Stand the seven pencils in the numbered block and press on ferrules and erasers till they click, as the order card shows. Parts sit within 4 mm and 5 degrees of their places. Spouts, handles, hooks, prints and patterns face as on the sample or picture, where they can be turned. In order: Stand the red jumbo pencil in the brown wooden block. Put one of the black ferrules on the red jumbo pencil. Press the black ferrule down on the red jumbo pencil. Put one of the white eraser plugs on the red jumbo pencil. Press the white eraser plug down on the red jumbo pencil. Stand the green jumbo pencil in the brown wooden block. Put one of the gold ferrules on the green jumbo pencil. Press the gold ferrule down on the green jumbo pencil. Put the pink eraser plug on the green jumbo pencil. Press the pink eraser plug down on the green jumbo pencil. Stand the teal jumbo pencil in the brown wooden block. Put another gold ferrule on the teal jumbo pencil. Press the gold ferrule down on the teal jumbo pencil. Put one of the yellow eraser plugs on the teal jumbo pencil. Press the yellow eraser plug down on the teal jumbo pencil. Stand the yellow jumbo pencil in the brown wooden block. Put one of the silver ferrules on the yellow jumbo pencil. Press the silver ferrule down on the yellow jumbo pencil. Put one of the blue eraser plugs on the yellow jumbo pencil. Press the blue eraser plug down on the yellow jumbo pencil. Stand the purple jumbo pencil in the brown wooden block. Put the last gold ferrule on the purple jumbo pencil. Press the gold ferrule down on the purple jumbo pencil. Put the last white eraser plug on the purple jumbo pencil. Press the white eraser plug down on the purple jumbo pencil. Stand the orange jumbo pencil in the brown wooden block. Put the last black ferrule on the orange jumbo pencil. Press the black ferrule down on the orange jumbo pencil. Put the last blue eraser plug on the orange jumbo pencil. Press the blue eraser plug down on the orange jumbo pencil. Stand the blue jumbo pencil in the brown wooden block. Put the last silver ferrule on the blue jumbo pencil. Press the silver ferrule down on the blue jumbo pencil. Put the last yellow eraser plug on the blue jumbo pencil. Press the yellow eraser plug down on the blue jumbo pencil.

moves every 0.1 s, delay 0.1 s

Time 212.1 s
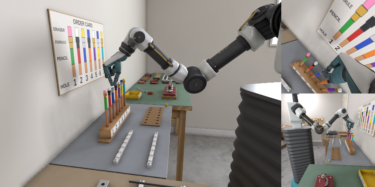C515 R470540446501600501400501495000t514541624i517551626m507545564r490542558l478541552e558538446

R539496525506513497500t501494499i499507500m500499507r500497503l500499502
R539507532507514496500t501488500i499514500m500499508r500498506l500499504
R536515536508515496500m500499507r500500505l500499503
R534520536508515496500i499509500r500500504
R533522537508515496500t500497500m500500502l500500502
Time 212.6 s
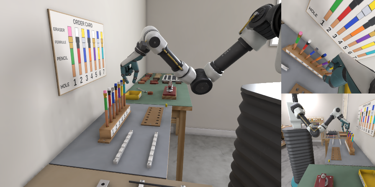C515 R489542462508599512402505521008t515530624i516564626m507543573r490540563l478540556e569542458

R532522536508515495500r500500502l500500502
R532522536508515495500
R532522536508515496500l500500501
R532523536508515496500l501500501
R532523537509515495500
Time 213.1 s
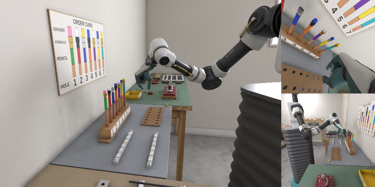C515 R507555483521595522413508548011t515529624i515565625m507543574r490540566l478540558e587542476

R532522537509515495500
R531522536509515496500l500499501
R531523536508515496500
R533524536508514496500
R532523534508513496500
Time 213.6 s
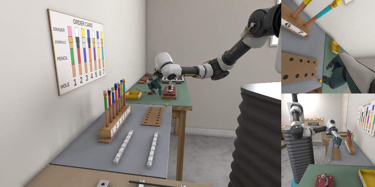C515 R525568503535589529430505571011t515529624i515565625m507543574r490540566l479539560e602532491

R529523530506512497500
R526523526505510498500
R518520517503506499500
R510516507501503500500
R504509501
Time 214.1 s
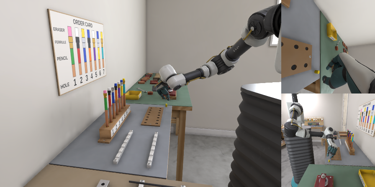C515 R538581517544585530443500582011t515529624i515565625m507543574r490540566l479539560e610526497

hold
hold
hold
hold
R499499499
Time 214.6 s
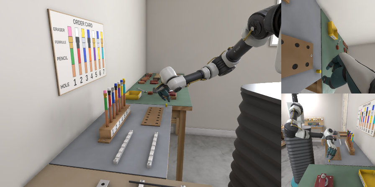C515 R539582517544585529444500583011t515529624i515565625m507543574r490540566l479539560e611527496

hold
R499499498
hold
hold
hold
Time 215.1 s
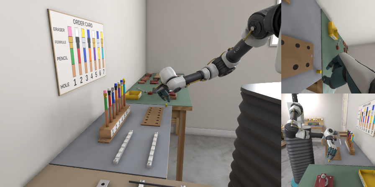C515 R539583517544585529444500583011t515529624i515565625m507543574r490540566l479539560e611528495

R499506499
R499513498501500499500
R499514498
R499511498t500505500i500495500
R500507499
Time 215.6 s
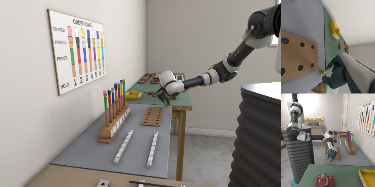C515 R538588517544584530444500583011t515529624i515565625m507543574r490540566l479539560e611535490

Ri501495500
R500499499t500504500i501494500
Rt500504500
Ri500494500
Rt500502499i500496499m500500499l500500499
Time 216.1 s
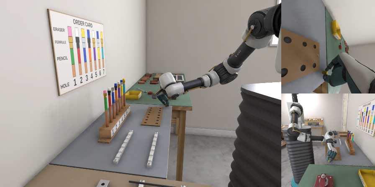C515 R538589517544584530444500583002t515534625i516558626m507543574r490540566l479539560e611537488

R500497499t500502499m500500498r500500498l500501498
R500489499m500500497
R498480498i500498499r500500498l500501498
R491474491500497500500
R482471482500493500500
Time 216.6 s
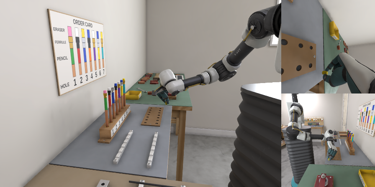C515 R538584516544584530443500582002t515534624i516557626m507543571r490540564l478540557e611534491

R474469474500490500500
R468469467500487500500
R466471464500485500500
R465473463500485501500
R466473463499485501500
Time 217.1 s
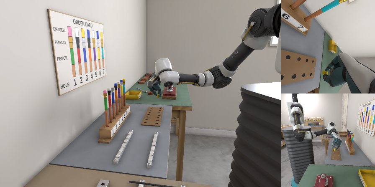C515 R522569502536585539426500568002t515534624i516558626m507543571r490540563l478540557e602541482

R467474463499485500500
R467474463500485500500
R467474463500485500500
R467473462500485501500
R468473462500485501500
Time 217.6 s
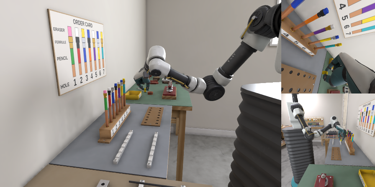C515 R503555482523585546411500545002t515534624i516558626m507543571r490540563l478540557e584551460

R469474462500485500500
R469474462500485500500
R469474462500485500500
R469474462501485501500
R470474461501486501500
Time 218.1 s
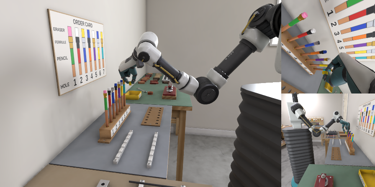C515 R484541462510585551402500518002t515534624i516558626m507543571r490540563l478540557e567548437

R471477461500486500500
R474483466500487500500
R478490472501489500500
R487501482501493500500
R495508490500496501500
